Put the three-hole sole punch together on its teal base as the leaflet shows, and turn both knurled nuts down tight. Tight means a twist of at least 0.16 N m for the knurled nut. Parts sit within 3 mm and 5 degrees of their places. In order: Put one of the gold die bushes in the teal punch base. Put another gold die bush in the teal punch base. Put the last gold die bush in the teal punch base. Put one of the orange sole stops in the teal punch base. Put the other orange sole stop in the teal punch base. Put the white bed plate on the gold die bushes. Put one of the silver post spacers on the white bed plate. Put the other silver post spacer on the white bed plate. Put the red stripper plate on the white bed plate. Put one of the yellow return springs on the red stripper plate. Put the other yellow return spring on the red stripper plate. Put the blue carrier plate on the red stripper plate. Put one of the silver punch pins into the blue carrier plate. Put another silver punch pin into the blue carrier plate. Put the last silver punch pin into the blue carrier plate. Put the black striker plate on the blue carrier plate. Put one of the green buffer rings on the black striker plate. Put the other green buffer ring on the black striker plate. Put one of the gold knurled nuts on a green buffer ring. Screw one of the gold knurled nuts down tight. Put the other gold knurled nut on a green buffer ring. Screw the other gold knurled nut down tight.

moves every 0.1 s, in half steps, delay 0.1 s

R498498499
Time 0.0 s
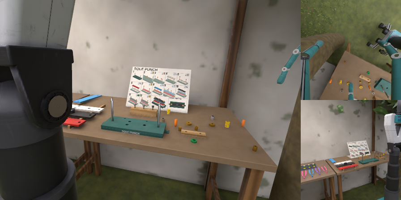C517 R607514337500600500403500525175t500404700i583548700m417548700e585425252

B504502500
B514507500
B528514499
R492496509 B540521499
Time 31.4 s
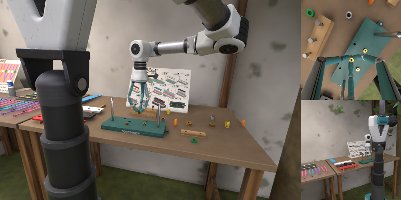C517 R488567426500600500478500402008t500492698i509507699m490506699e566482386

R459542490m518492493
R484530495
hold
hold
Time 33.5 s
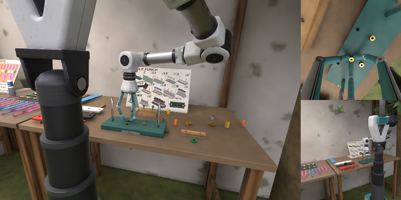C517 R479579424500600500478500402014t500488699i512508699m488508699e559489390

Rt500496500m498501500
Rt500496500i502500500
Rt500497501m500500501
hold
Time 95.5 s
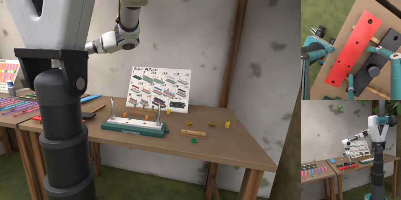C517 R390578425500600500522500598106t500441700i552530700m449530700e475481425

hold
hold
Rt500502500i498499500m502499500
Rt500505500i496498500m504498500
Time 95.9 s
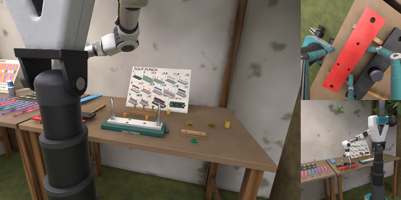C517 R390581425500600500522500598106t500440700i552530700m449530700e475482424

hold
Rt500505500i496498500m504497500
Rt500505500i496497500m504497500
Rt500505500i496497500m504497500
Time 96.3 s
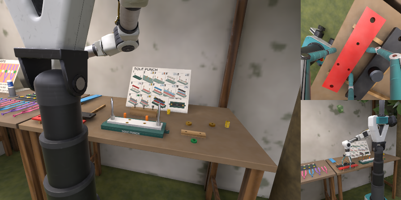C517 R390581425500600500522500598097t500446700i548528700m452528700e475482424

Rt500505500i496497500m499500500
Rt500505500i496497500
Rt500505500i496497500
Rt500505500i496497500
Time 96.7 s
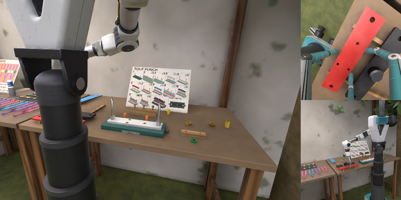C517 R390581425500600500522500598089t500453700i544526700m453527700e475482424

Rt500505500i501500500
Rt500505500i501500500
Rt500503500i496497500m504498500
Rt500508498i487491498m512493499
Rt500514497i480487497m519489498
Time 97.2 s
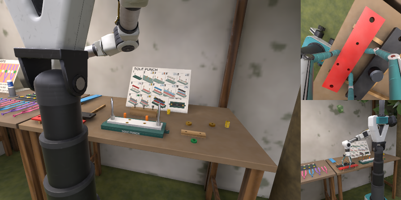C517 R390581424500600500522500598085t500458700i543526700m453527700e475482424

Rt500516497i482486497m516489498
Rt500521496i486485497m512488498
Ri490484497m507488498
Rt500519497i491483498m506487499
Ri492482497m506486498
hold
Ri493482498m505486499
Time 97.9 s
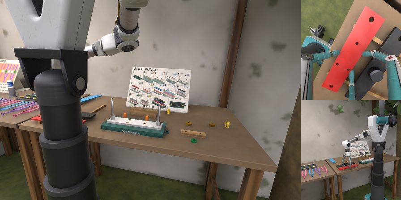C517 R390581425500600500522500598070t500458699i532523699m465524699e475482424

hold
R501488498t500519497i496482498m502487499
R501468498t500518497i497483498m501487499
R506444499500504500500i497484498m500487499
R514426497500510500500i497486498m500488499
R525418495498520499500t500518497m500489499e539470518
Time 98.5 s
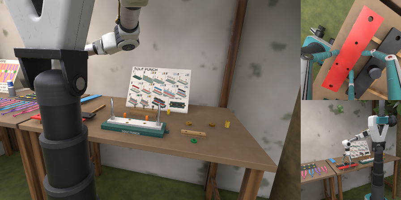C517 R390578425500600500522500597071t500457699i533522699m464522699e476480425

R538418493498532499500e549472517
R549426494500546500500i498486498
R559434493500560500500m500490499
R568442491500570500500
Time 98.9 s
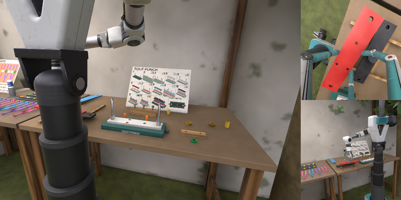C517 R396565424500600500538500593071t500456699i533522699m464522699e483475428

R572446492498578499500i498487498
R576454492498584499500
R578460490498586499500
R580464490500586500500
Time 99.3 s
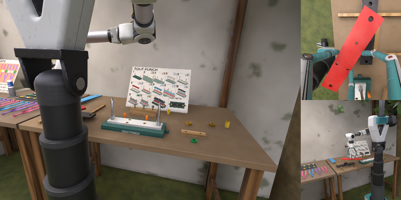C517 R407556423500600500573500568071t500456699i533522699m464522699e496473429

R581466488500586500500
R583470489498586499500
R580472490498588499500
R580472490499588497500
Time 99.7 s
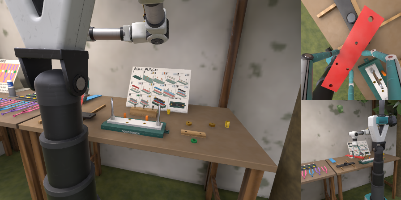C517 R421551422499600500597501525071t500456699i533522699m464522699e510473427

R580470490499586497500
R581472488499586497500e585512467
R580472490500586500500
R582472491500586500500
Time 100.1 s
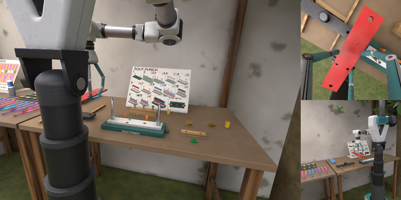C517 R437546420500600500595500469071t500456699i533522699m464522699e528475421

R582470491501586498500
R580470490499586497500
R579472489498586499500
R580472490498588499500
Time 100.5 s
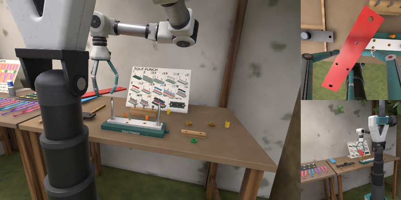C517 R449542419500600500573500432071t500456699i533522699m464522699e538475416

R580474490500588500500
R583476489499586497500
R583478489499582497500
R583484489499576497500
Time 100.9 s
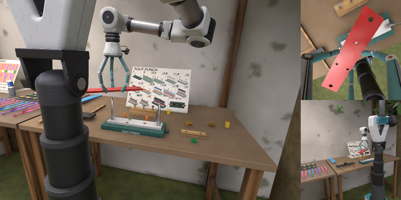C517 R463538418500600500530500405071t500456699i533522699m464522699e551475407

R583490489500568500500
R579504492500554500500
R572522492500542500500
R555538492501528498500
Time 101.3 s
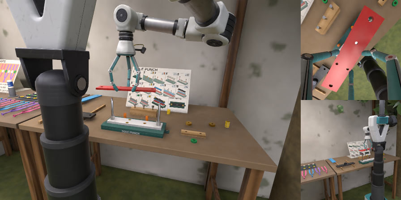C517 R478537416499600500490499401071t500456699i533522699m464522699e563475395

R532546495
R512538496
R501522498501502498500
hold
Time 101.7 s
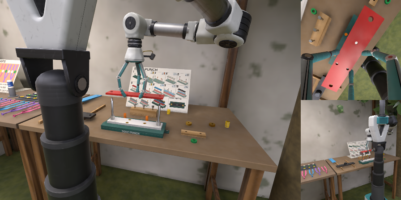C517 R485544415500600500478500403071t500456699i533522699m464522699e568476386

hold
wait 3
R496496500
R494496498
hold
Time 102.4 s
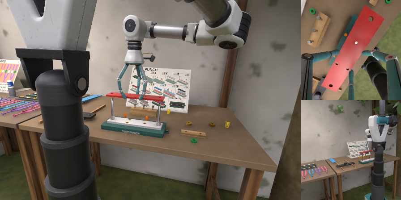C517 R485545415500600500477500403071t500456699i533522699m464522699e568477386

hold
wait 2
R498500496
R498504496t501518497i497487499m499491499
R498508496
